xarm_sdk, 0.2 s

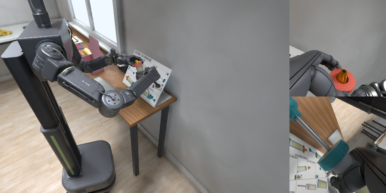R 529 -41 1129, 46 82 -33, -84 28 -47, 0, tips 13 31 101, 17 47 103, 4 35 98, -10 40 100, -23 54 91. L 491 -24 1215, 34 -94 -6, -94 -33 -8, 46, tips 12 -9 104, 20 -67 105, 5 -68 105, -8 -36 47, -18 -35 43. Base. Camera 283 -918 1725, 21 74 -64, 96 -27 0
right.set_servo_cartesian([528.8, -40.6, 1129.0, -125.3, 54.8, -59.3])
right.set_gripper_position(0)
right.move_thumb(13.2, 31.0, 101.3)
right.move_index(17.0, 46.8, 102.8)
right.move_middle(4.2, 34.5, 97.9)
right.move_ring(-10.2, 40.2, 99.9)
right.move_little(-23.3, 54.3, 91.0)
left.set_servo_cartesian([490.8, -23.5, 1214.9, -125.7, -84.4, -124.8])
left.set_gripper_position(485)
left.move_thumb(12.1, -9.1, 104.3)
left.move_index(20.0, -67.3, 105.4)
left.move_middle(5.3, -68.1, 105.2)
left.move_ring(-8.4, -36.0, 46.9)
left.move_little(-18.4, -35.5, 42.8)
base.move(0.0, 0.0, 0.0)

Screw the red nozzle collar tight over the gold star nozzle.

right.set_servo_cartesian([528.8, -41.0, 1129.0, -125.8, 54.6, -59.9])
right.move_thumb(12.4, 51.0, 93.3)
right.move_index(17.4, 38.2, 100.7)
right.move_middle(4.2, 31.7, 96.1)
right.move_ring(-9.9, 38.3, 99.3)
right.move_little(-23.0, 53.4, 90.9)
left.set_servo_cartesian([490.3, -22.9, 1216.0, -125.4, -84.4, -125.1])
left.set_gripper_position(330)
left.move_thumb(13.2, -34.9, 99.4)
left.move_index(18.7, -54.1, 103.2)
left.move_middle(5.3, -55.6, 102.2)
left.move_ring(-8.5, -36.2, 46.8)
left.move_little(-18.1, -35.5, 42.7)
base.move(-0.3, 0.1, 0.0)
